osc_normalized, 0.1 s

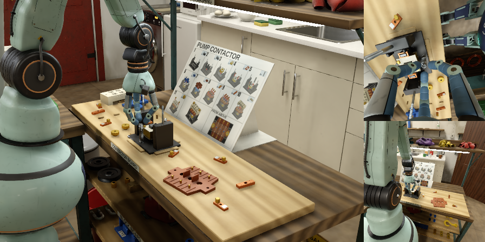R 279 25 111, -1 -3 -100, -72 69 -2, 18, tips 0 -17 146, 15 9 146, -15 9 146. Base. Camera -238 -1069 589, 48 79 -37, 86 -52 0

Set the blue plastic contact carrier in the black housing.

[0.000, 0.000, 0.032, 0.000, 0.000, 0.000, 0.71, 0.000, -0.012, 0.000, 0.008, 0.010, -0.002, -0.006, 0.009, 0.000, 0.000, 0.000, 0.000]
